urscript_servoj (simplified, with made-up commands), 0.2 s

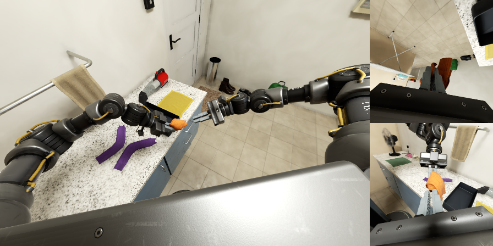R joints 87 52 -124 112 3 25 -136, 458 -126 564, 0 94 -34, 95 11 29, 7. L joints 59 27 -69 107 -60 -10 65, 460 -12 508, 0 -70 -71, 100 0 0, 6. Torso joints 941. Base. Head -10 55. Camera 121 -13 1039, 56 -10 -82, -17 -98 0
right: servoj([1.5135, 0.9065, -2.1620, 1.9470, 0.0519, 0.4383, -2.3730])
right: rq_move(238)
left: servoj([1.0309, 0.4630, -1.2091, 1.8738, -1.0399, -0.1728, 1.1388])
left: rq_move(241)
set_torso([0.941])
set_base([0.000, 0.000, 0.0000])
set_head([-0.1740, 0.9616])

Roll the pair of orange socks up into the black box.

right: rq_move(235)
left: servoj([1.0312, 0.4627, -1.2091, 1.8732, -1.0402, -0.1715, 1.1379])
left: rq_move(255)
set_base([0.000, 0.000, -0.0031])
